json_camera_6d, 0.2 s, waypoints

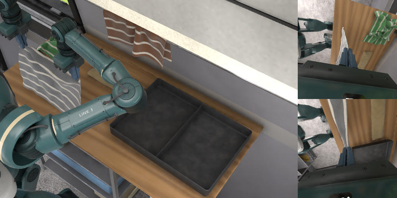R -251 -81 1394, 2 61 79, 62 -63 47, 1. L -461 -202 1492, 2 61 79, 61 -64 47, 3. Base. Camera 1290, 0 -63 -78
{"right": {"position": [-0.251, -0.081, 1.394], "rotation": [-0.787, -0.476, 0.392, 0.616, -0.629, 0.474], "gripper": 0.001}, "left": {"position": [-0.461, -0.202, 1.492], "rotation": [-0.794, -0.471, 0.384, 0.607, -0.640, 0.470], "gripper": 0.003}, "base": [0.000, 0.000, 0.000]}

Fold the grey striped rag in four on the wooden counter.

{"right": {"position": [-0.225, -0.091, 1.432], "rotation": [-0.788, -0.472, 0.396, 0.613, -0.665, 0.426], "gripper": 0.001}, "left": {"position": [-0.435, -0.212, 1.531], "rotation": [-0.794, -0.475, 0.380, 0.606, -0.673, 0.425], "gripper": 0.000}, "base": [0.000, 0.000, 0.000]}
